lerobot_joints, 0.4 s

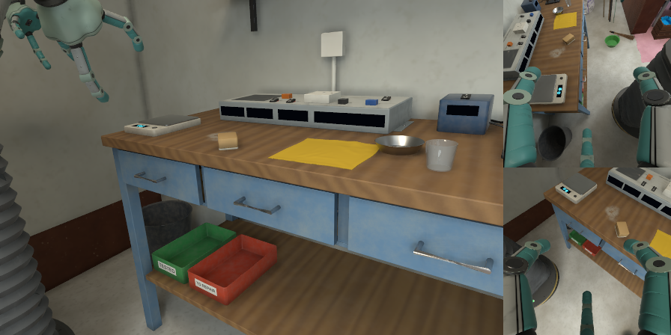R joints -17 59 68 129 -117 122 -119, 311 -431 375, 61 41 -68, 29 -91 -30, 121, tips 0 -68 147, 59 34 147, -59 34 147. L joints 69 35 -30 116 -115 111 -112, 440 73 441, 10 -75 -65, -91 -33 25, 142, tips 0 82 147, 71 -41 147, -71 -41 147. Torso joints 297. Camera -47 -1042 380, 74 59 -32, 61 -79 -6
{"right_j1.pos": -16.8, "right_j2.pos": 59.2, "right_j3.pos": 68.2, "right_j4.pos": 128.7, "right_j5.pos": -116.7, "right_j6.pos": 122.3, "right_j7.pos": -118.6, "right_grip.pos": 85, "right_thumb_x.pos": 0.0, "right_thumb_y.pos": -68.4, "right_thumb_z.pos": 146.8, "right_index_x.pos": 59.1, "right_index_y.pos": 34.0, "right_index_z.pos": 147.0, "right_middle_x.pos": -59.1, "right_middle_y.pos": 34.0, "right_middle_z.pos": 147.0, "left_j1.pos": 68.9, "left_j2.pos": 35.0, "left_j3.pos": -29.5, "left_j4.pos": 116.4, "left_j5.pos": -114.7, "left_j6.pos": 110.7, "left_j7.pos": -112.4, "left_grip.pos": 100, "left_thumb_x.pos": 0.0, "left_thumb_y.pos": 82.0, "left_thumb_z.pos": 146.6, "left_index_x.pos": 71.1, "left_index_y.pos": -41.0, "left_index_z.pos": 146.5, "left_middle_x.pos": -71.1, "left_middle_y.pos": -41.1, "left_middle_z.pos": 146.5, "t1.pos": 297.4}

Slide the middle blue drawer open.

{"right_j1.pos": -17.4, "right_j2.pos": 62.3, "right_j3.pos": 58.4, "right_j4.pos": 119.9, "right_j5.pos": -120.0, "right_j6.pos": 120.8, "right_j7.pos": -108.2, "right_grip.pos": 65, "right_thumb_x.pos": 0.0, "right_thumb_y.pos": -58.0, "right_thumb_z.pos": 146.8, "right_index_x.pos": 43.4, "right_index_y.pos": 25.0, "right_index_z.pos": 146.9, "right_middle_x.pos": -43.4, "right_middle_y.pos": 25.0, "right_middle_z.pos": 146.9, "left_j1.pos": 68.9, "left_j2.pos": 35.1, "left_j3.pos": -29.6, "left_j4.pos": 116.2, "left_j5.pos": -114.7, "left_j6.pos": 110.6, "left_j7.pos": -112.5, "left_grip.pos": 100, "left_thumb_x.pos": 0.0, "left_thumb_y.pos": 82.0, "left_thumb_z.pos": 146.6, "left_index_x.pos": 71.1, "left_index_y.pos": -41.0, "left_index_z.pos": 146.5, "left_middle_x.pos": -71.1, "left_middle_y.pos": -41.1, "left_middle_z.pos": 146.5, "t1.pos": 297.4}
